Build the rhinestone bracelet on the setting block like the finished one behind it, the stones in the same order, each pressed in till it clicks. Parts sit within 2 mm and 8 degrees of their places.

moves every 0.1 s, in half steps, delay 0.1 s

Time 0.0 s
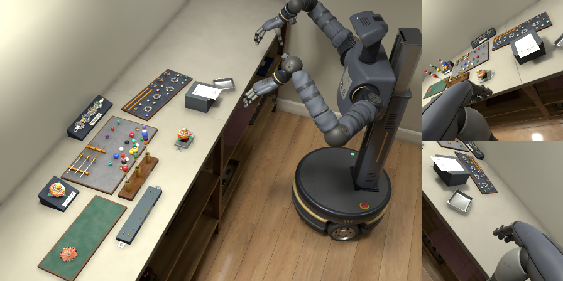C544 R573816746500600500400500505096t515488623i521606624m504606625r487607622l472604602e627798814 L554812628500600500600500495096t515512623i521394624m504394625r487393622l472396602e621810577

hold
Rm500498500
Ri498500500m500481499r500489501l500498501
Ri496500500m500456485r500458494l502476507
Ri495500500m502446462r502437467l506446496
Rm502461457r503451448l507440468
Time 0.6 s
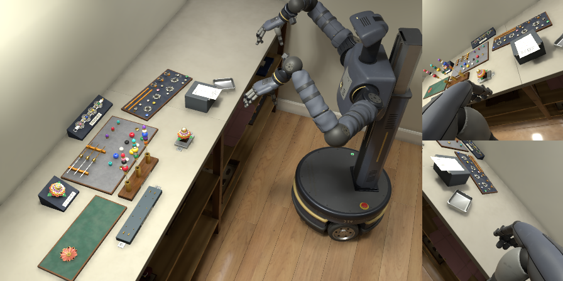C544 R573816746500600500400500505085t515488623i518605624m504570616r487575619l473587608e627798814 L554812628500600500600500495096t515512623i521394624m504394625r487393622l472396602e621810577

Ri498500500m502484471l505464455
Rl501490466
Rm500499494l500501485
Rm500500495r500501495
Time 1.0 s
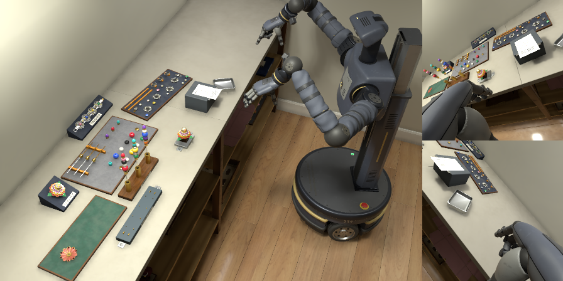C544 R573816746500600500400500505071t515488623i515605624m506544579r490539571l479538564e627798814 L554812628500600500600500495096t515512623i521394624m504394625r487393622l472396602e621810577

R500496500l500501497 L500496500
R500488500e500488500 L500488500e500488500
R500478500e500476500 L500476500e500476500
R502466499e500466500 L502466499e502466499
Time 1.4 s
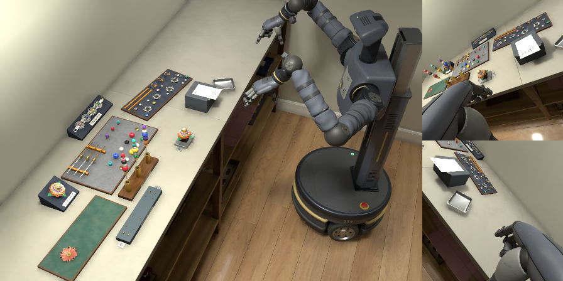C544 R573814746500600500400500505072t515488623i515606624m506544574r490540566l478539560e627797814 L553810628500600500600500495096t515512623i521394624m504394625r487393622l472396602e621809577

R503458501e500460500 L502458499e498460501
R500448500e499454498 L500450500e497454504
R500450500e499456498 L501452502e497454504
R500458500e500458500 L501456502e498458501
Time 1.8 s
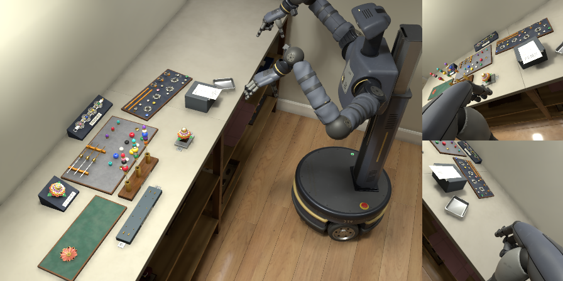C544 R573804746500600500400500505072t515488623i515606624m506544574r490540566l478539560e627789813 L554800628500600500600500495096t515512623i521394624m504394625r487393622l472396602e621800577

R500458500e500458500 L500456500e500458500
R500460500e500458500 L500460500e500458500
R500460500e500460500 L500460500e500460500
R500458500e500460500 L500458500e500460500
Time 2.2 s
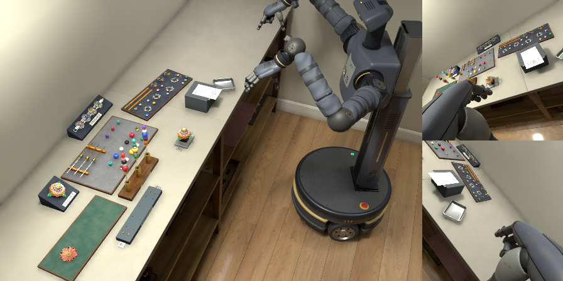C544 R573795746500600500400500505072t515488623i515606624m506544574r490540566l478539560e627779813 L554791628500600500600500495096t515512623i521394624m504394625r487393622l472396602e621791578

R500460500e500460500 L500460500e500460500
R500460500e500460500 L500460500e500460500
R501462502e501462502 L500462500e502462499
R500462500e500462500 L500462500e500462500
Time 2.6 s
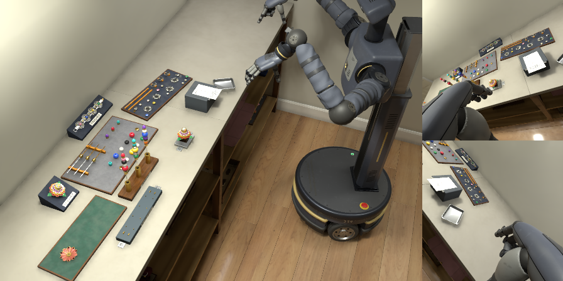C544 R573786746500600500400500505072t515488623i515606624m506544574r490540566l478539560e627770813 L554782628500600500600500495096t515512623i521394624m504394625r487393622l472396602e621782578

R500462500e500462500 L500462500e500462500
R500462500e500462500 L500462500e500462500
R502462499e500462500 L500462500e500462500
R502462499e500462500 L500462500e500462500
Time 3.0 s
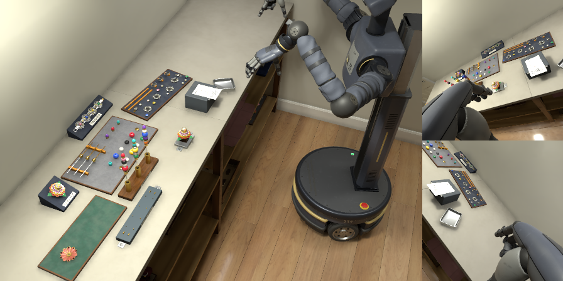C544 R573778746500600500400500505072t515488623i515606624m506544574r490540566l478539560e627762813 L554774628500600500600500495096t515512623i521394624m504394625r487393622l472396602e621774578

R500462500e500462500 L500462500e502462499
R500464500e500462500 L500464500e502462499
R500470500e501466502 L500470500e501466497
R500478500e500472504 L502478499e503474496
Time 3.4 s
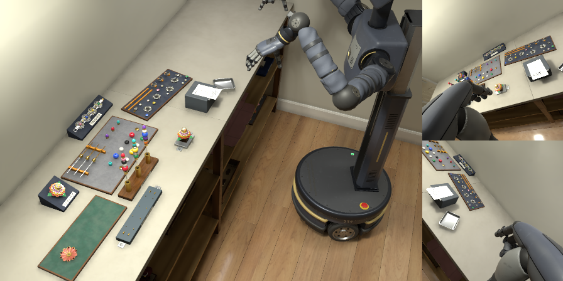C544 R573770746500600500400500505072t515488623i515606624m506544574r490540566l478539560e627754813 L553766628500600500600500495096t515512623i521394624m504394625r487393622l472396602e621765577

Le503486496
L500498500
hold
hold
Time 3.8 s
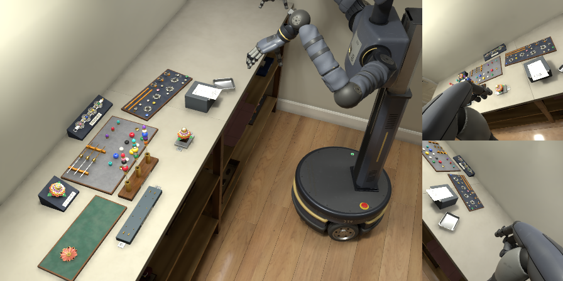C544 R573768746500600500400500505072t515488623i515606624m506544574r490540566l478539560e627750814 L554764628500600500600500495096t515512623i521394624m504394625r487393622l472396602e621762577

hold
hold
B501500503
B502500510
B504500519
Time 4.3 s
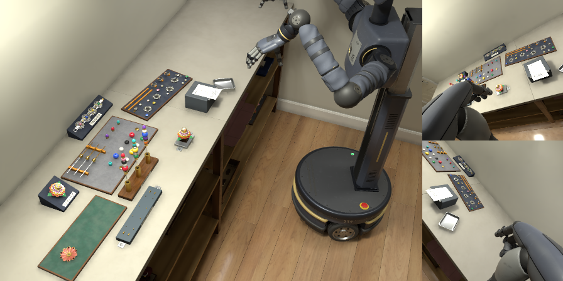C544 R573768746500600500400500505072t515488623i515606624m506544574r490540566l478539560e627750814 L554764628500600500600500495096t515512623i521394624m504394625r487393622l472396602e621762577

B506500527
B508500535
L501500497 B510500542
R499498498 L501500497 B512500549
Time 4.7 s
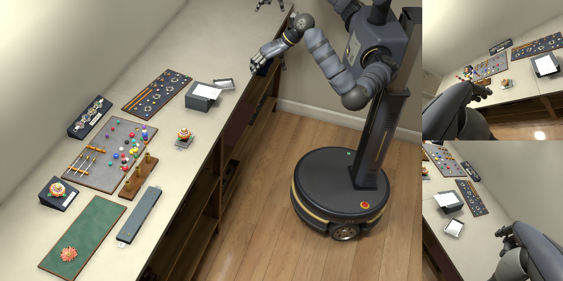C544 R567768737500600500400500497072t515488623i515606624m506544574r490540566l478539560e615750808 L557764618500600500600500503096t515512623i521394624m504394625r487393622l472396602e628762572

B513501555
B514501561
R501500497 L501500497 B516501566
B517501571
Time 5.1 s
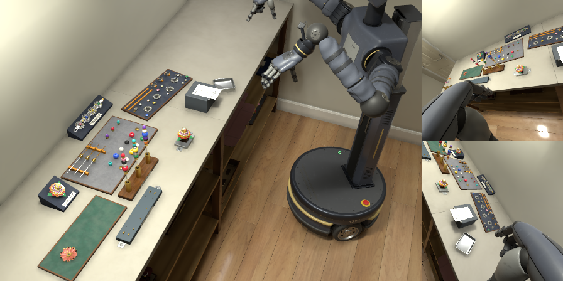C544 R556768715500600500402500481072t515488623i515606624m506544574r490540566l478539560e592750794 L566764597500600500598500519096t515512623i521394624m504394625r487393622l472396602e644762563

L502500499 B518501575
R501500497 B518501578
B519501580
B519502582
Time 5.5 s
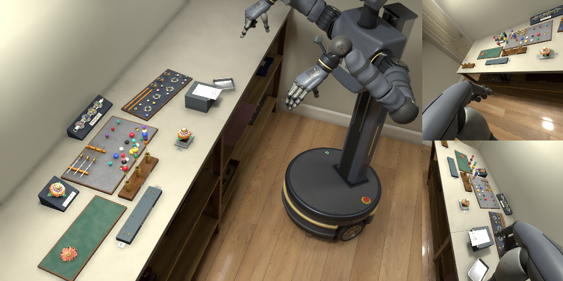C544 R547768684500600500409500459072t515488623i515606624m506544574r490540566l478539560e565750769 L584764571500600500591500541096t515512623i521394624m504394625r487393622l472396602e668762556

B520502583
B520502582
B519502580
B518502578
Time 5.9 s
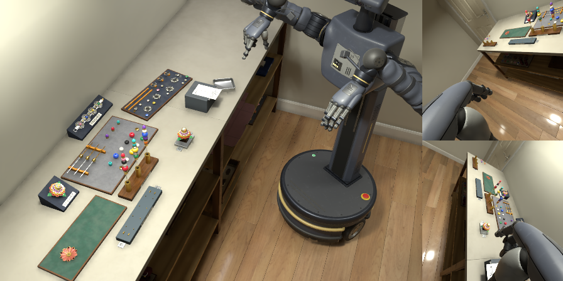C544 R547768648500600500422500438072t515488623i515606624m506544574r490540566l478539560e542750735 L611764547500600500578500562096t515512623i521394624m504394625r487393622l472396602e695762554

L503498501 B518502575
B517501572
B516501568
B515501563
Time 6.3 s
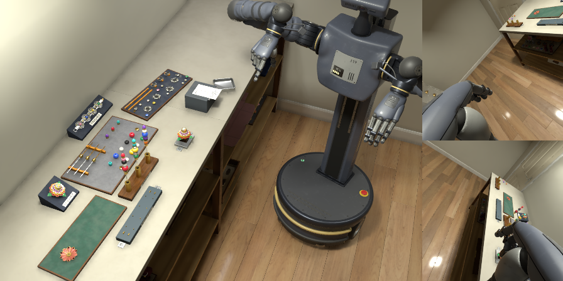C544 R554768615500600500438500421072t515488623i515606624m506544574r490540566l478539560e530750699 L640764532500600500561500579096t515512623i521394624m504394625r487393622l472396602e720762559

B514501558
B512501552
R499498503 L498500501 B511501545
B509501537
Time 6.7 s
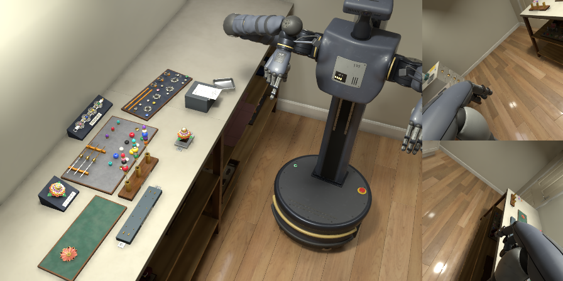C544 R565768592500600500454500411072t515488623i515606624m506544574r490540566l478539560e526750670 L664764526500600500546500589096t515512623i521394624m504394625r487393622l472396602e739762566

B507501529
R497500504 L497498504 B505501522
L497498504 B503501514
L496498502 B502501507
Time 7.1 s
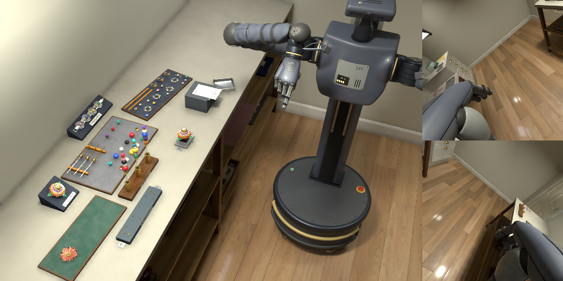C544 R572768581500600500462500407072t515488623i515606624m506544574r490540566l478539560e526750654 L677764524500600500538500593096t515512623i521394624m504394625r487393622l472396602e747762571

B504501502
R498500501 B512501500
B522501499
B532500497
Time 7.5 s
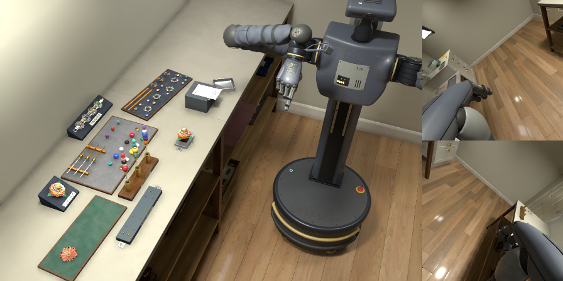C544 R572767578500600500464500407072t515488623i515606624m506544574r490540566l478539560e525750650 L678763523500600500536500593096t515512623i521394624m504394625r487393622l472396602e748762570

B541500494
B549500495
B555500497
B560500497
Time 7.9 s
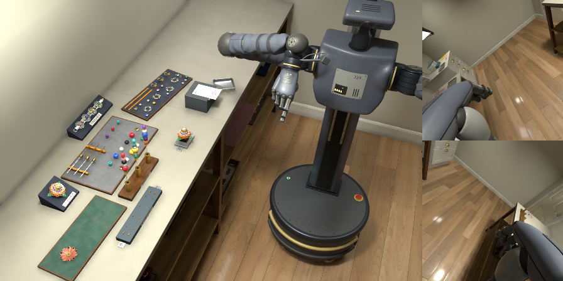C544 R566767561500600500464500407072t515488623i515606624m506544574r490540566l478539560e519750634 L672764506500600500536500593096t515512623i521394624m504394625r487393622l472396602e742762554

B564500497
B566499496
B568499497
B568499499
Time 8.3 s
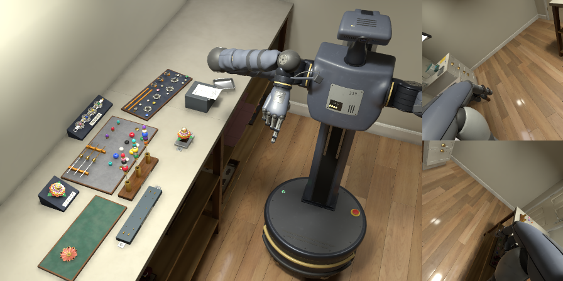C544 R556767536500600500464500407072t515488623i515606624m506544574r490540566l478539560e509750609 L661764480500600500536500593096t515512623i521394624m504394625r487393622l472396602e731762528

B566499500
B563499499
B558499500
B552499501
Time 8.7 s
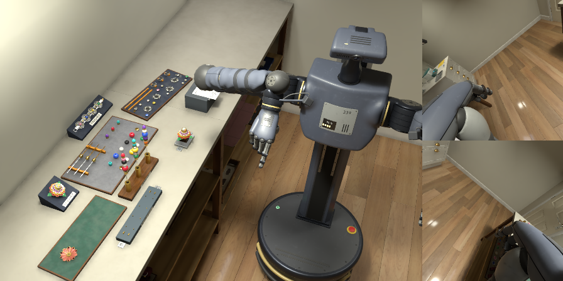C544 R544768509500600500463500407072t515488623i515606624m506544574r490540566l478539560e498750582 L650764453500600500537500593096t515512623i521394624m504394625r487393622l472396602e720762500

B545500502
B538500502
B529500501
B520500500
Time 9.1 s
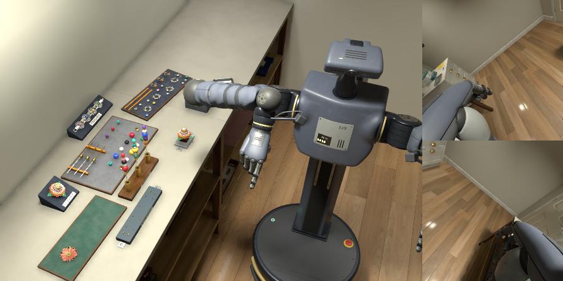C544 R537768489500600500463500407072t515488623i515606624m506544574r490540566l478539560e490750563 L642764433500600500537500593096t515512623i521394624m504394625r487393622l472396602e713762482

R501498506 B510500500
B503500497
B503500490
B506499480
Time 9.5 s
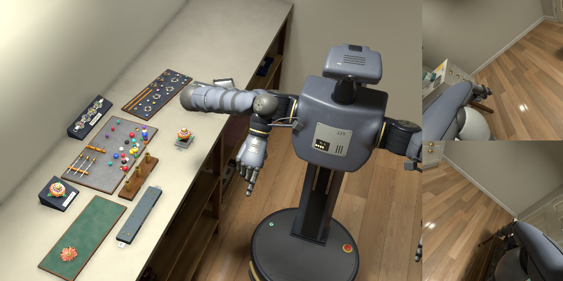C544 R535768484500600500463500407072t515488623i515606624m506544574r490540566l478539560e488750558 L640764428500600500537500593096t515512623i521394624m504394625r487393622l472396602e710762476

R496502497 B510499469
B513499460
B516499452
R497500504 L496500502 B519499444
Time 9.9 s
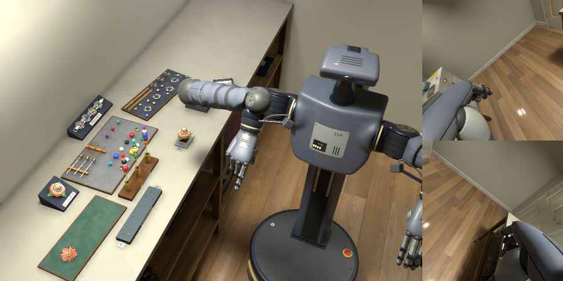C544 R525768489500600500455500411072t515488623i515606624m506544574r490540566l478539560e485750566 L625764424500600500545500589096t515512623i521394624m504394625r487393622l472396602e699762465

B521498436
L496500500 B522498431
B523498428
B525498425
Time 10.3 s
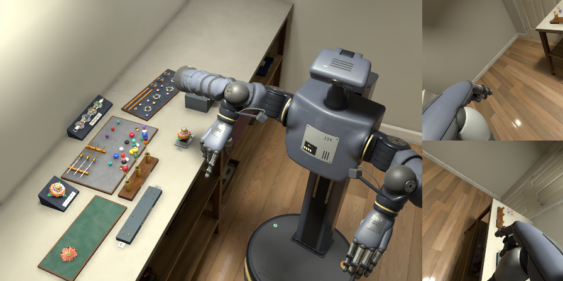C544 R505768501500600500438500421072t515488623i515606624m506544574r490540566l478539560e481750585 L591764418500600500561500579096t515512623i521394624m504394625r487393622l472396602e671762444

B526498422
B526498422
B525498423
B524498425
